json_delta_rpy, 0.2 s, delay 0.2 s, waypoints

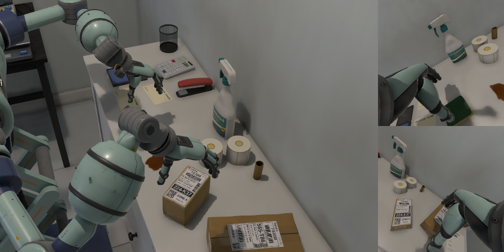R 481 -433 289, -1 -1 -100, 100 0 -1, 96, tips 15 -12 123, 21 106 124, 4 106 125, -13 107 122. L 524 43 152, 0 0 -100, -99 -14 0, 90, tips 15 6 124, 21 -99 125, 4 -100 125, -12 -100 122. Camera 245 -1014 1012, 28 68 -68, 93 -37 2

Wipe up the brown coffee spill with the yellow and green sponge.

{"right": {"position": {"x": 0.2, "y": -0.5, "z": 0.0}, "rotation": {"roll": 0.1, "pitch": -0.1, "yaw": -0.1}}, "left": {"position": {"x": -10.8, "y": 10.9, "z": -68.0}, "rotation": {"roll": 0.0, "pitch": 0.0, "yaw": 1.5}, "thumb": {"thumb_x": -0.2, "thumb_y": 0.8, "thumb_z": -0.2}, "index": {"index_x": 0.0, "index_y": -0.1, "index_z": 0.0}, "middle": {"middle_x": 0.0, "middle_y": 0.7, "middle_z": 0.0}, "ring": {"ring_x": 0.0, "ring_y": 0.7, "ring_z": 0.1}}}
